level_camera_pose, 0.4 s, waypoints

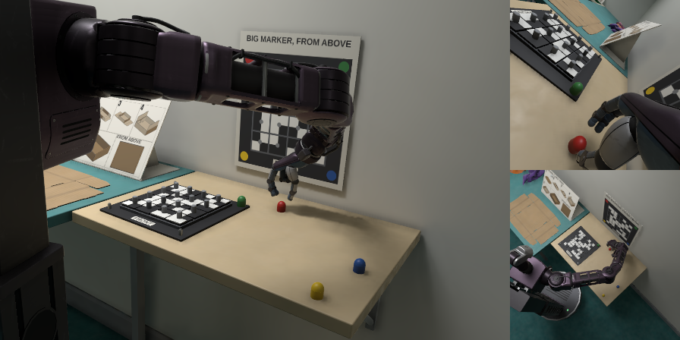R 90 358 1019, 0 100 0, -79 0 62, 33, tips 13 17 104, 20 62 105, 5 62 105, -8 34 55, -17 33 50. Base. Camera 404, 2 28 96, 100 -6 0
R523590505500600500421500562033t500500500i500500500m500500500r500500500l500500500 B500500500

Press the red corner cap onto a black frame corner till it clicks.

R522597505500600500421500562026t500504500i500498500m500497500r499500500
